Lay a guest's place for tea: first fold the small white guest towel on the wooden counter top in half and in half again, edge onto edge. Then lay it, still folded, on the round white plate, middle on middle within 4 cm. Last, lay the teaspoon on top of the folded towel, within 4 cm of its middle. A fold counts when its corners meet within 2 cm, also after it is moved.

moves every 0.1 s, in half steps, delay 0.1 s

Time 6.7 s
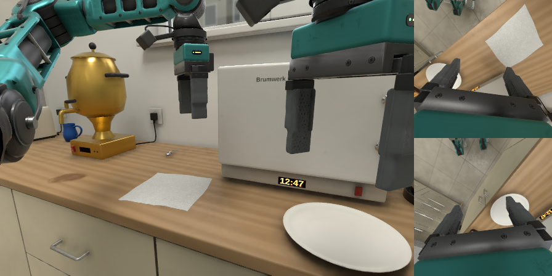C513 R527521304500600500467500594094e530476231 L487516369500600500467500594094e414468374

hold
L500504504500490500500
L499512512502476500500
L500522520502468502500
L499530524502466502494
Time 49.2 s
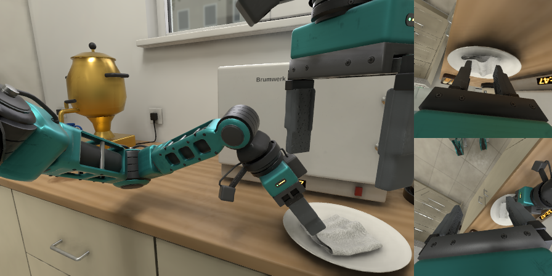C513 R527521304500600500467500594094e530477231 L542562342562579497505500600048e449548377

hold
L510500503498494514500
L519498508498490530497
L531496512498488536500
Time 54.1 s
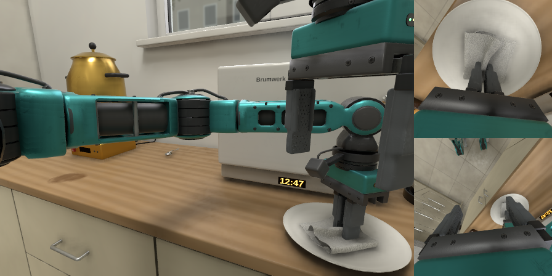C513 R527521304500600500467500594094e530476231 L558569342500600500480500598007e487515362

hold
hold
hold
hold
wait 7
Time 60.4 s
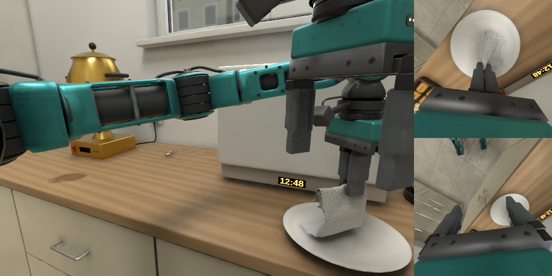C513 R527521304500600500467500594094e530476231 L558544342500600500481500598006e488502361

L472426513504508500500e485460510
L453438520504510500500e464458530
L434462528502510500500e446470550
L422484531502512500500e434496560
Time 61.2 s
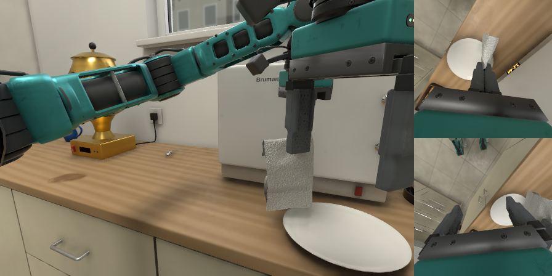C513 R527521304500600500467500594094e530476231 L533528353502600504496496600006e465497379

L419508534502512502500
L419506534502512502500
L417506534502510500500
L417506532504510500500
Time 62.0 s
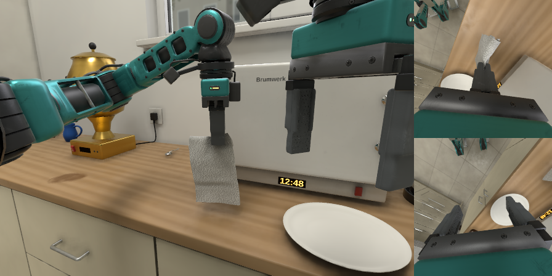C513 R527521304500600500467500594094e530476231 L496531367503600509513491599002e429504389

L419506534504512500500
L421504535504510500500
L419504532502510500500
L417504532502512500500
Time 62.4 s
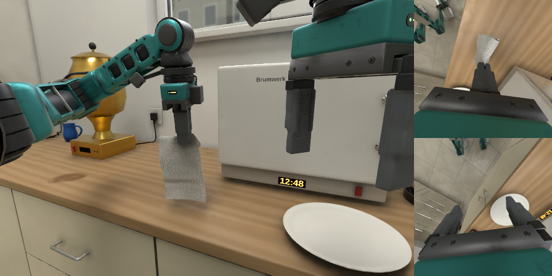C513 R527521304500600500467500594094e530476231 L478532375504599511522489597002e409508387

L419504534504512500500
L419504534504510500500
L419506534504512500500
L421506533504512500500e414500447
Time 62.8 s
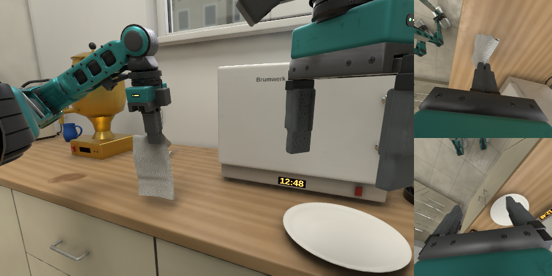C513 R527521304500600500467500594094e530476231 L460533382505599512530487594002e389513378

L434504526504512500500e424486448
L451502520504510500500e445486457
L474500511502506500500e472496478
Le493496493
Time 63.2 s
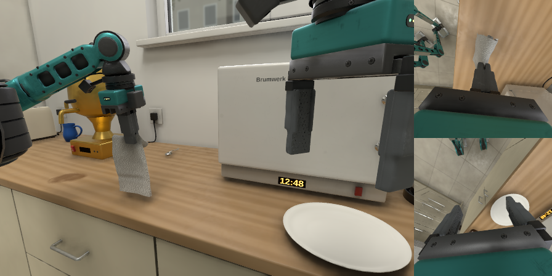C513 R527521304500600500467500594094e530476231 L447534387506599515537484591002e377511369

L500500500
hold
L500502500
hold
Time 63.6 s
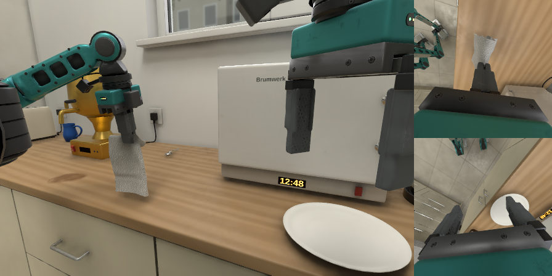C513 R527521304500600500467500594094e530476231 L447534387506599515538484591002e377510369

L500500500
hold
hold
L503510506498502502500
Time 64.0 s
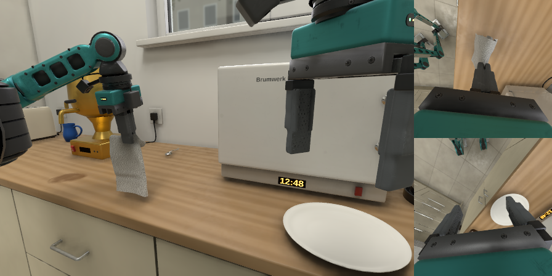C513 R527521304500600500467500594094e530476231 L447534387506599515538484591002e377510369

L506518513496502503500e504490502
L509522521496500503500e504478502
L511524526494500503500e504472502
L516524534494500503500e513472510
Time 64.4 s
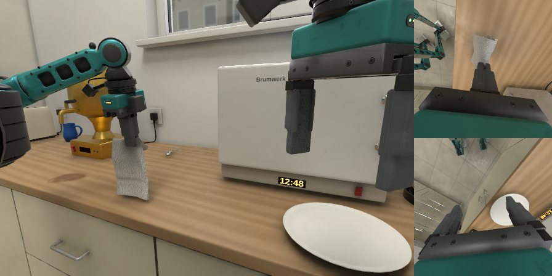C513 R527521304500600500467500594094e530476231 L448538390504599511539488592002e378506369

L519524543494500501500e522486517
L522528549494500501500
L522532553494500503500
L524534553494500503500
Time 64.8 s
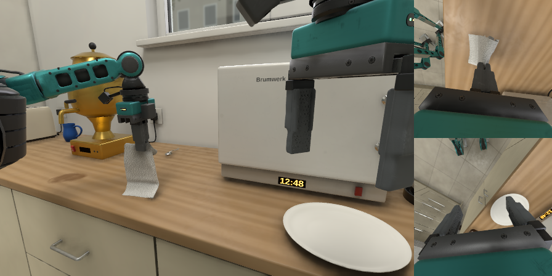C513 R527521304500600500467500594094e530477231 L452544400502600505539494592002e384504374

L524536553496500503500
L522536551496500503500
L521536545496500501500
L517534538498502500500
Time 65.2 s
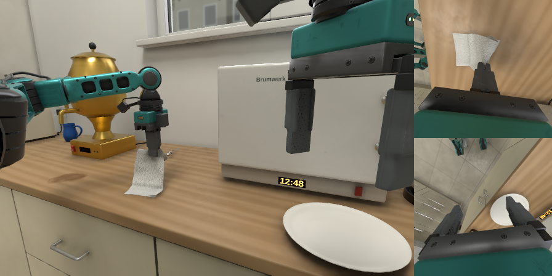C513 R527521304500600500467500594094e530477231 L457552412500600500538500592002e392506380

L512528530
L507522521500500500500
L506514513
L503508506
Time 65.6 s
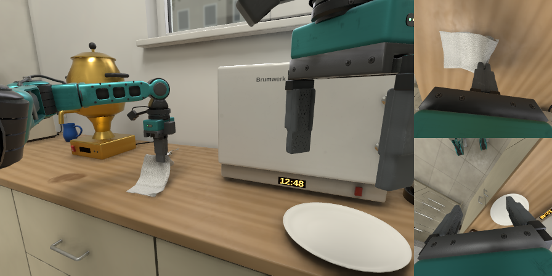C513 R527521304500600500467500594094e530477231 L460558418500600500539501592002e396506382

hold
hold
hold
L503506506
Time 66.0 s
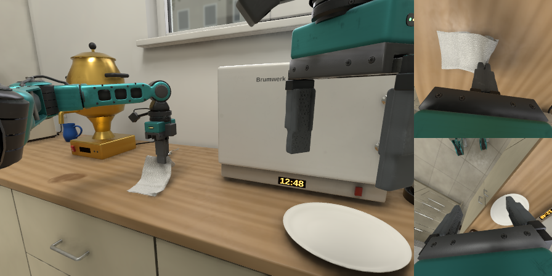C513 R527521304500600500467500594094e530477231 L460558418500600500539500592002e396506382

L504514513
L506520515
L505522511
L501520504
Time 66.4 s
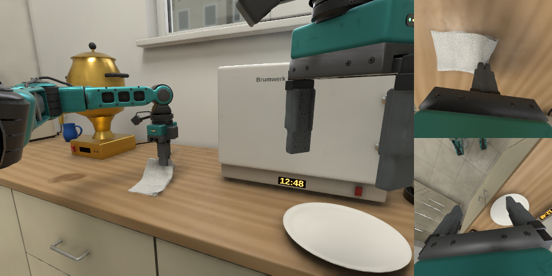C513 R527521304500600500467500594094e530477231 L461562421499600500539501592002e398507383

L498520498
L497518492
L496516487
L494516485
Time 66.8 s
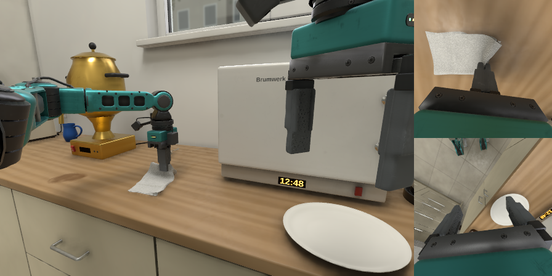C513 R527521304500600500467500594094e530477231 L460566419500600500539500592002e397507382

L494516485
L494514487
L495512489
L497512492
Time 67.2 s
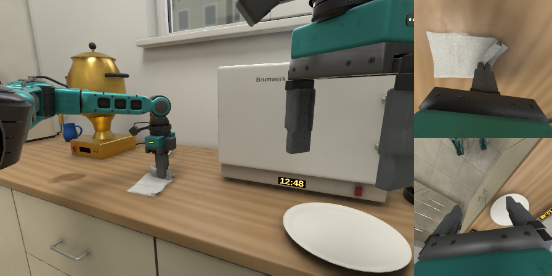C513 R527521304500600500467500594094e530477231 L459569417500600500539500592002e395506381

L497512494500500500500
L498508498
hold
hold
L502502502500500500510
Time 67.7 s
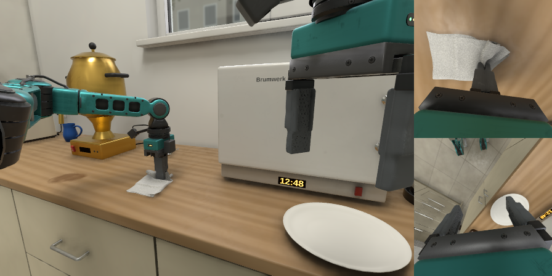C513 R527521304500600500467500594094e530477231 L459570416500600500539500592002e395506381

L503498506500500500518
L503494508
L503486506500500500511
L501476504
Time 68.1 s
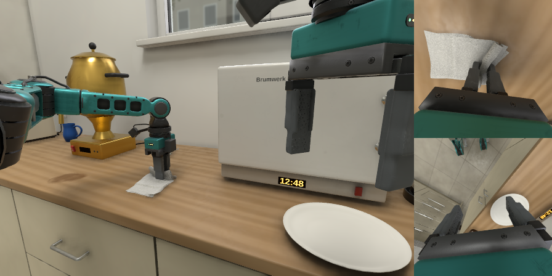C513 R527521304500600500467500594094e530477231 L459569417500600500539500592026e395506381

L500468502500500500510
L494462503
L487462504500500500510
L479468509
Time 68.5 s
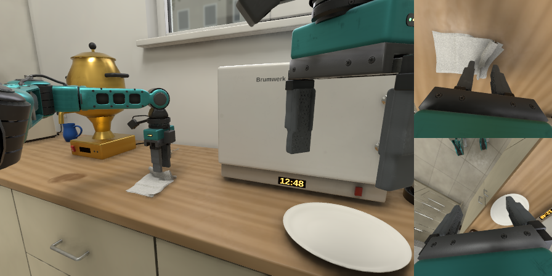C513 R527521304500600500467500594094e530477231 L458561418500600500539500592045e394505381

L476476511
L483488506
hold
hold
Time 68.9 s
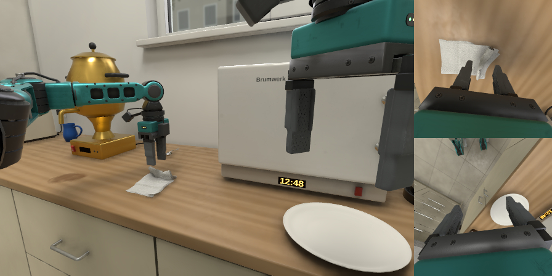C513 R527521304500600500467500594094e530477231 L454558419500600500539500592045e392505380

hold
L509510495500506500485
L517520490500510500481
L513522494500508500500
L504520499
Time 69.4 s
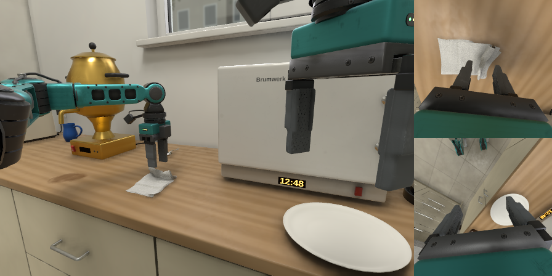C513 R527521304500600500467500594094e530477231 L457561418500600500543500590040e393505380

L500524500
L500528500e502508502
L500530500
L500528500
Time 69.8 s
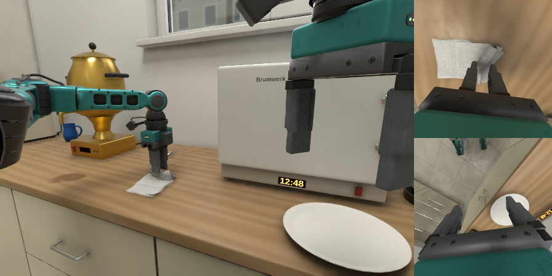C513 R527521304500600500467500594094e530476231 L457566418500600500544500590026e394506380

L498526500
L500520500
L500514500
L500510500
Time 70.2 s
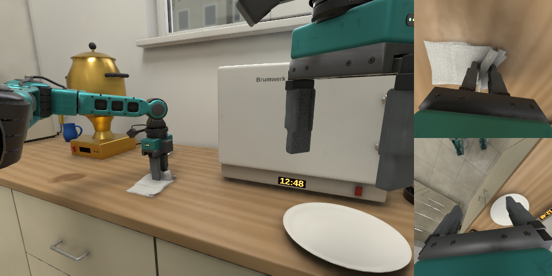C513 R527521304500600500467500594094e530476231 L457571418500600500544500590026e394506381

hold
hold
L501508504498498502510
L503508508498498502521
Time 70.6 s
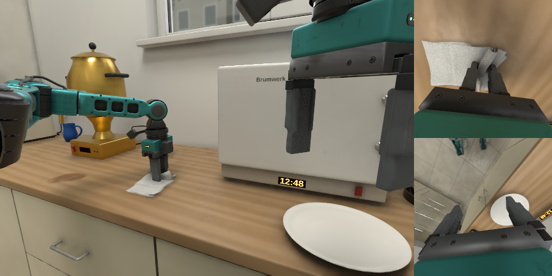C513 R527521303500600500467500594094e530476231 L457572418500600500543500590026e394506381

L504508513
L504508513500498500527
L504508513500496500500
L504508513500496502520
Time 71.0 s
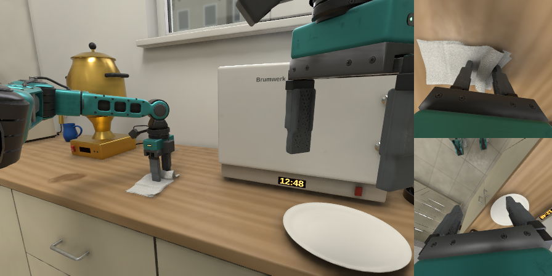C513 R527521303500600500467500594094e530477231 L458572420501600500542499591054e396507382

L504508513498496502500
L503508512498496500514
L502508514500494500500
L502508514500494502510
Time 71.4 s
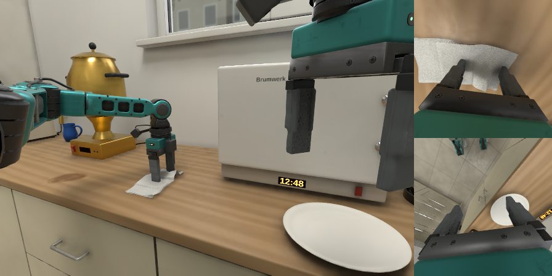C513 R527521303500600500467500594094e530476231 L459572423501600500539500592080e398507383

L503508512
L503508510500498500506
L501508508500498500500
L501508506
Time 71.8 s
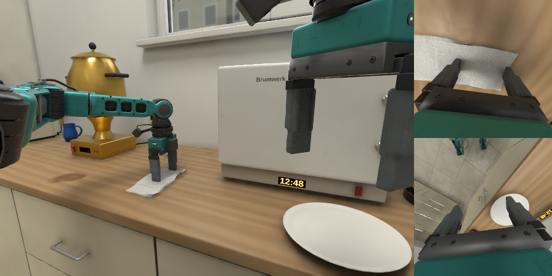C513 R527521303500600500467500594094e530476231 L460572425500600500536500593093e400508383

L501508506500498502500
L500508504
hold
hold
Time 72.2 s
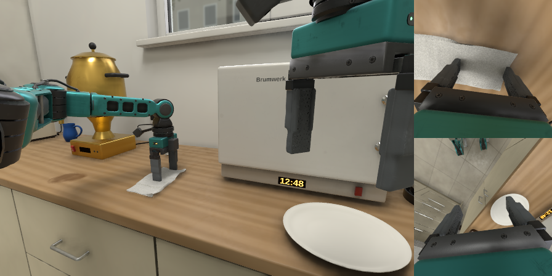C513 R527521303500600500467500594094e530476231 L460572426500600500535500594093e400508384

L498498502
L498484502498500500490
L500456504498500500490
L501430508500500500472
